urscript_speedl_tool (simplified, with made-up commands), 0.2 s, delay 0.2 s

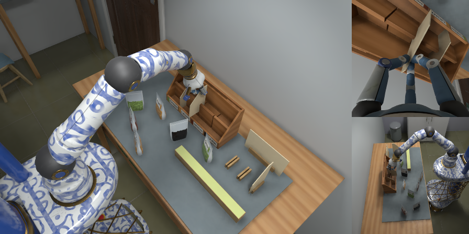R 105 874 822, 34 91 24, -61 2 79, 0, tips 0 -9 146, 6 4 146, -4 4 146. Base. Camera 1078, 0 79 61, 100 0 0

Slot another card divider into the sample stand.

speedl(in_tool([-0.007, 0.002, 0.033, -0.01, -0.05, 0.01]), a=5)
rq_move(206)
set_thumb([0.000, 0.000, 0.000])
set_index([0.000, 0.000, 0.000])
set_middle([0.000, 0.000, 0.000])
set_base([0.000, 0.000, 0.00])
